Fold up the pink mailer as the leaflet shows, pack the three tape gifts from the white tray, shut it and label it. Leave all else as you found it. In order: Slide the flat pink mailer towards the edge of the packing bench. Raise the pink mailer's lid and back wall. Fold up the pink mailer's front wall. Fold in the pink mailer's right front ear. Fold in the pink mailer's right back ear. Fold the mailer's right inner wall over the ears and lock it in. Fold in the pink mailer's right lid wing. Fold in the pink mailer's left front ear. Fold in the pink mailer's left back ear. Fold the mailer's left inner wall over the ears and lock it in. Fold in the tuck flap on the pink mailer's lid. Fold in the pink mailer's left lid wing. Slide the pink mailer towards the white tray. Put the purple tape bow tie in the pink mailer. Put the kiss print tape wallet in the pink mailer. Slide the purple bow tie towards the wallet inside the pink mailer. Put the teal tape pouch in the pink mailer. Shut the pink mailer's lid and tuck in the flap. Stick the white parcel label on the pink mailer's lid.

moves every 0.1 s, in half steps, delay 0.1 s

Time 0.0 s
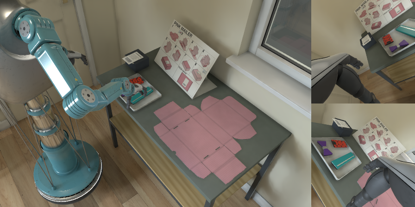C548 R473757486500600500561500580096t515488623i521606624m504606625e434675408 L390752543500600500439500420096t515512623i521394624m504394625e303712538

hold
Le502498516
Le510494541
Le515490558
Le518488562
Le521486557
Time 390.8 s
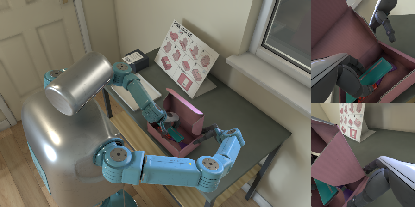C548 R551774442422562509537535586089t515495624i521598626m504599625e543713360 L518774452500600500423500436038t516480624i522428625m504427625e456722495

L510542511
L507532505
L502526502
L500522500
L500512500
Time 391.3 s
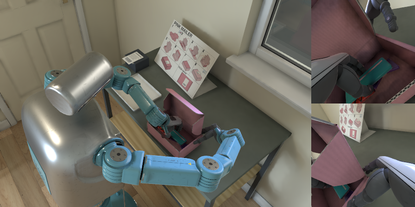C548 R551774442422562509537534586089t515495624i521598626m504599625e543713360 L521784454500600500423500436038t516480624i522428625m504427625e455727494

hold
hold
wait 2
Lt501494499i499505499
Lt500498500i500502500m500501500
Lt500501500i500499500m500499500
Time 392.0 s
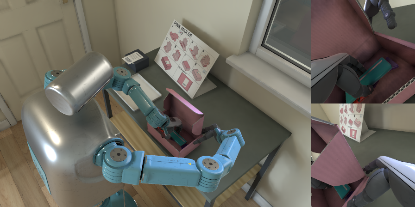C548 R551774442422562509537535586089t515495624i521598626m504599625e543713360 L522786454500600500423500436038t516480624i521428625m504427625e455728494

Lt500501500m500498500
Lt500501500i500498500m500498500
Lt500502500i500498500m500497500
Lt500505500i500493500m500494500
Lt500509500i500491500m500493500
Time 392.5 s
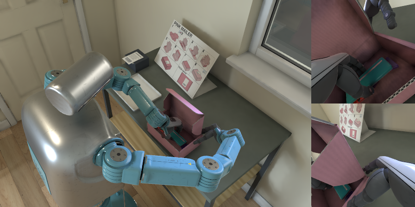C548 R551774442422562509537535586089t515495624i521598626m504599625e543713360 L522786454500600500423500436044t515483624i521424625m504424625e455728494

Lt500506500i500493500m500494500
hold
hold
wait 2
L500496500
L500488500
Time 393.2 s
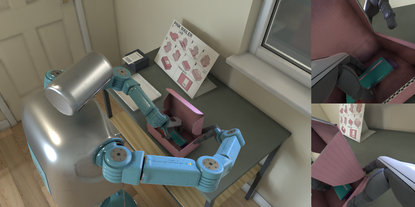C548 R551774442422562509537535586089t515495624i521598626m504599625e543713360 L521786454500600500423500436058t515490624i522417625m504417625e455727494

L498468498e507478505
L493446493
L489426479504504497500
L485414466505508493500
L483406458505512491500e517454495
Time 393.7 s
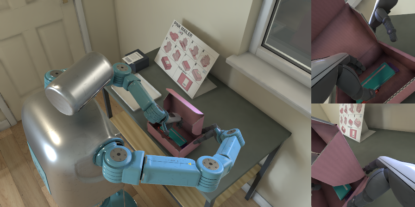C548 R551774442422562509537535586089t515495624i521598626m504599625e543713360 L520775453501600501423501437058t515490624i522417625m504417625e456722495

L485404458506514489500e519448491
L492402463508514489500e519444489
L497398466508514489500e517418491
L502398471508516489500e513394490
L506396475508516489500e503388493
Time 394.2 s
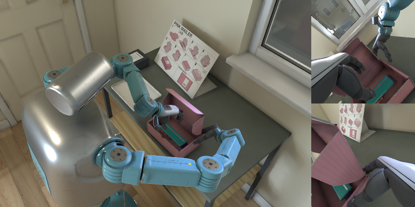C548 R551774442422562509537535586089t515495624i521598626m504599625e543713360 L518746442513599507416515449058t515490624i522417625m504417625e461707493

L516398485506516489500e495398493
L528402496506514487500e485402496
R498500502 L538416508506512489500e482424501
R496500501 L545436515505510491500e486456502
R494500501 L559462527503508495500
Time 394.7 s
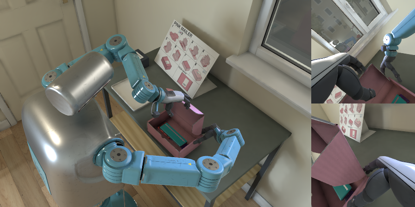C548 R550774442422562509537535586089t515495624i521598626m504599625e543713360 L525721440525596511412527461058t515490624i522417625m504417625e459680492

R494502501 L570480536501504496500
R494502501 L575496541
R494500501 L571504540
L556512534
L540518524
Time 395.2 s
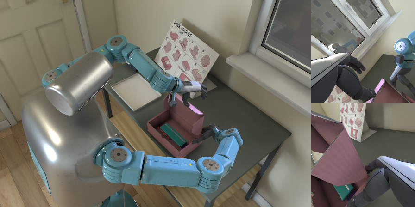C548 R549774442422562509537535586089t515495624i521598626m504599625e543713359 L543718450527596511411529464058t515490624i522417625m504417625e459681491

L521514515
hold
hold
hold
hold
L495514495e500500500
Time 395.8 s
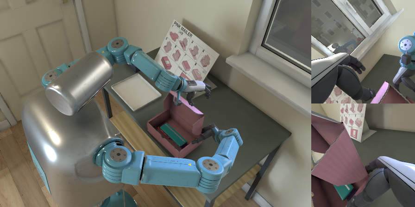C548 R549774442422562509537534586089t515495624i521598626m504599625e543713359 L547720452527596511412529464058t515490624i522417625m504417625e460684491

L486526490e500504502
L470528478e500504502
L459526468502498498500
L451530459503500495500
L449538457503500495500e508528497
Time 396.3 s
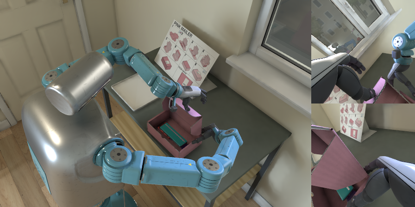C548 R549774442422562509537534586089t515495624i521598626m504599625e543713359 L541725448528595512412530463057t515489624i522417625m504417625e460684492

L451544459501500494500e511544494
L453548461503500493500e511556494
L456554462505500491500e512570488
L460560466505500491500t500502501e510582484
L465564471504500489500t500503501e505588483
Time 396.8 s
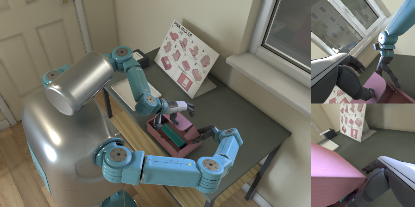C548 R549774442422562509537534586089t515495624i521598626m504599625e543713359 L529737437535593514414537465057t515488624i522417625m504417625e463697490

L472566478506500487500e500588484
L486560488506500487500e494580487
L498552498506500487500e489566494
L505544507506500487500e486556498
L510540513506500489500t500499499e484550500
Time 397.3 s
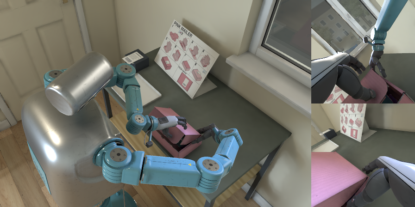C548 R549774442422562509537534586089t515495624i521598626m504599625e543713359 L523752432545588518419548467060t515491625i522417625m504417625e462717486

Ri500503498 L512534514506500489500e484540502
Ri500503498 L515528516504500489500t500497499e486532504
Ri501503498 L515522516505500491500e488526504
Ri501504497 L515520516505498493500t500496500e488522502
hold
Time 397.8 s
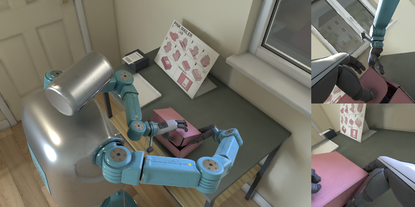C548 R549774442422562509538534586090t515495624i521600626m504599625e543713359 L525759435553582521424557469060t516492624i522417625m504417625e459728487

Ri500503496 L505506507502500498500t499496500
Ri500499498 L505504505
Ri500497501 Lt499496500
Ri500496503m500497500 Lt499496501
Lt499496501
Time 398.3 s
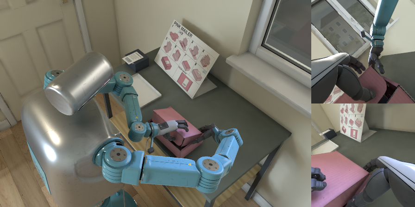C548 R549774442422562509538534586092t515495624i521602623m504601625e542713359 L526760436554581522425558469059t515491624i522417625m504417625e458729487

L507504507t499496501
Ri500497501m500497501 L510508511500500502500e494512503
L512512510499500504500e490518503
Ri499496501m500496501 L512514510499498506500e490520502
R498502498 L509514509499498506500e492518499
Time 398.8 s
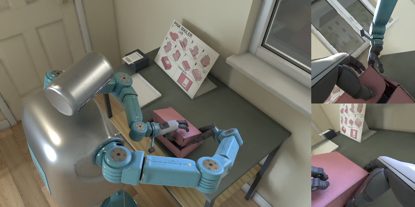C548 R549774442422562510538534586091t515495624i521601625m504600625e543713359 L527761436553582521424557468058t515489625i522417625m504417625e457731487

L507518509499500508500e490518500
Ri500496501m501496500 L507518507499500508500t499495499e490518500
Ri500495501 L507518507497500509500e490518498
Rm501495500 L507518507497500507500e491518497
L507514507499500506500e491518497
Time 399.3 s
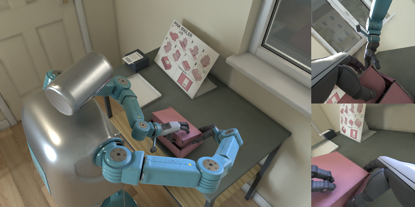C548 R549774442422562510538534586091t515495624i521601625m504600625e543713359 L528765436546587518420550467059t515491624i522417625m504417625e454736486

L505510507t499494500
Ri500495502
hold
Lt499493500
Ri499494501m500495501
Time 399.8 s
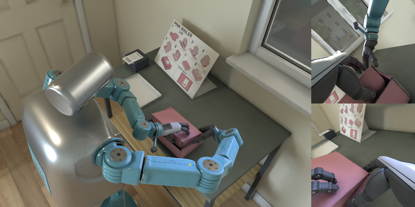C548 R549774442422562510538534586091t515495624i521600626m504600625e543713359 L528767437543588517418547466059t515491624i522417625m504417625e453739486

L503504504501498504500
L498506500497500509500
L493508497496500513500
Rm500497500 L491510493495500517500
L488510490495500517500
